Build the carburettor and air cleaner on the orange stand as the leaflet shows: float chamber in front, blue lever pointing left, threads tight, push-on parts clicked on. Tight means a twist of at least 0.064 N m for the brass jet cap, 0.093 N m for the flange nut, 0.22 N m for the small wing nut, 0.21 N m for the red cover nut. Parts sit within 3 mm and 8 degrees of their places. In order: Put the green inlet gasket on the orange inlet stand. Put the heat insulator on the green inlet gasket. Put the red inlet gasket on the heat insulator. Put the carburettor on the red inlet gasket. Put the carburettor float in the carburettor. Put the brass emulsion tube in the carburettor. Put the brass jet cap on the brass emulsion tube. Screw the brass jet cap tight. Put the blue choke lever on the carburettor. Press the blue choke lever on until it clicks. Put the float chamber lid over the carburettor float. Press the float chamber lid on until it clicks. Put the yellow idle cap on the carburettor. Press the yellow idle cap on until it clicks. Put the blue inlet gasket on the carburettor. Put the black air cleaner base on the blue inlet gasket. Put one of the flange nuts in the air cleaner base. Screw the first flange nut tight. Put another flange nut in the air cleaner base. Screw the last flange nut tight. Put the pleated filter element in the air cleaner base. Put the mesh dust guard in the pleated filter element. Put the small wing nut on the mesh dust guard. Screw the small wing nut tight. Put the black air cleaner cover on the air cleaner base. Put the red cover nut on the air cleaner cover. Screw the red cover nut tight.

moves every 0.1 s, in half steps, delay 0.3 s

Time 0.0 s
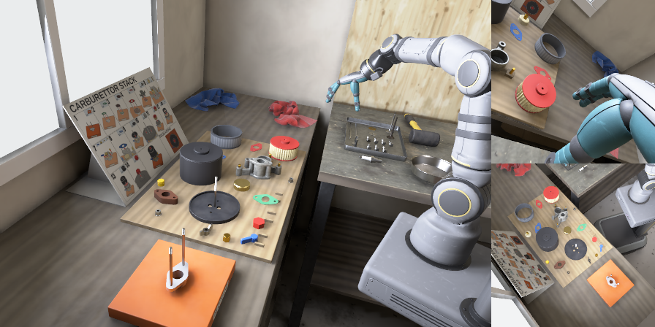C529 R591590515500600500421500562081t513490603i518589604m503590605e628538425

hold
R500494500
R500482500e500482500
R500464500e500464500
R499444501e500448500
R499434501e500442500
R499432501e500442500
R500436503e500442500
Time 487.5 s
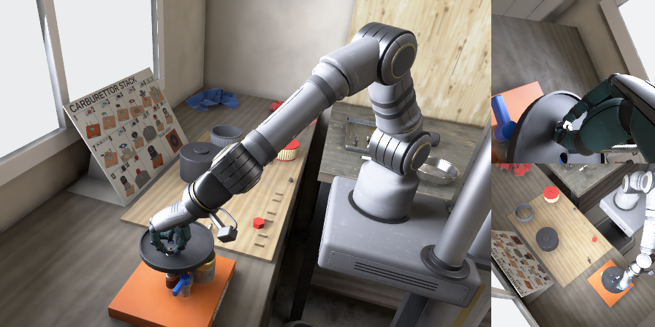C529 R480616371500599517400500497003t513528604i514549605m505537559e564529401

R500498504500502500500t502521492i503482492
R500498504500512500500t502523491i504480491m500500498
R498498505500524500500t501523490i503479490m500500498
R498500505500538500500
R497498508500546500500m500501498
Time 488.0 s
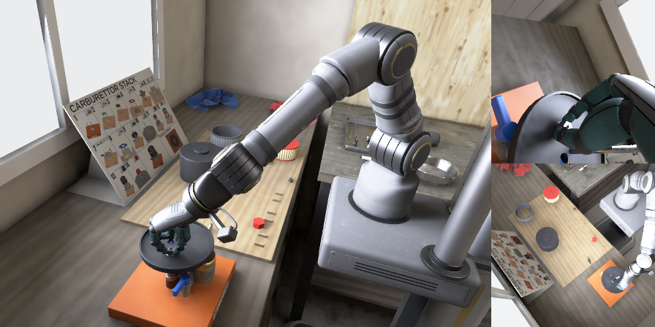C529 R480616371500599517400500497000t514530604i516548605m505537555e564529401

R497498508500552500500
R497498508500554500500
R498500507502556499500
R499498509502556499500
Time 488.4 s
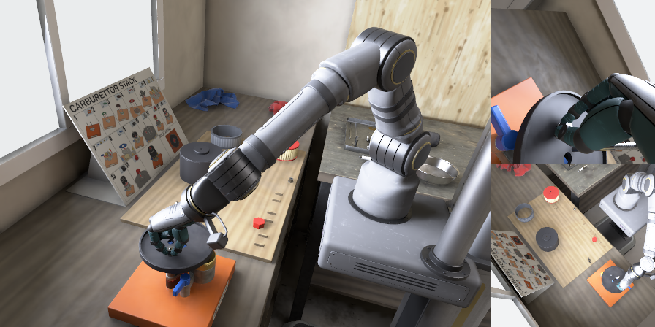C529 R480616370503599516401500515000t515531604i515547604m505537553e563530399

R499498509502556499500
R499498509500556500500
R501500508500556500500
R501500508500556500500
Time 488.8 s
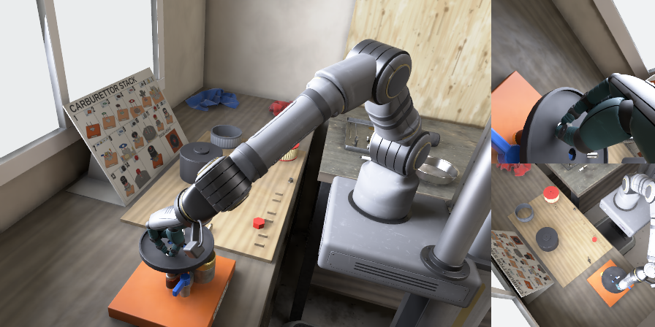C529 R479616370507599515408500540000t515531604i515547604m505538552e561535394

R501500508500556500500
R501498508502556499500
R503498507502554499500
R503498507502552499500
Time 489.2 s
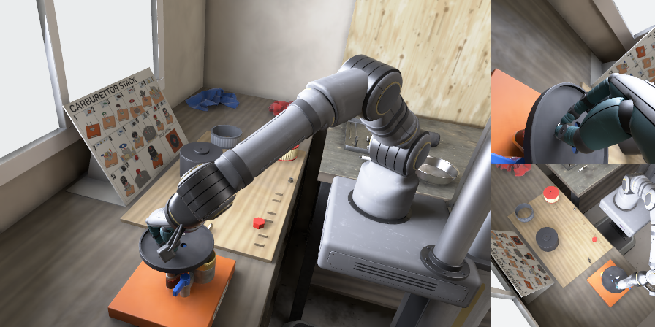C529 R479616370512599512426500567000t515531604i515547604m505538552e557540391

R503498507500544500500
R504498505500536500500
R504498505500524500500
hold
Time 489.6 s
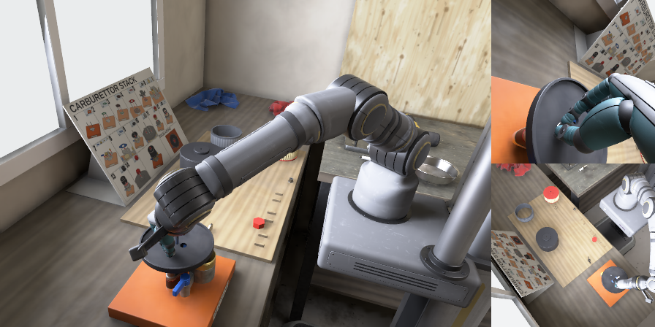C529 R479616371515599509448500585000t515531604i515547604m505538552e553548388

hold
hold
hold
R501498502500500500500
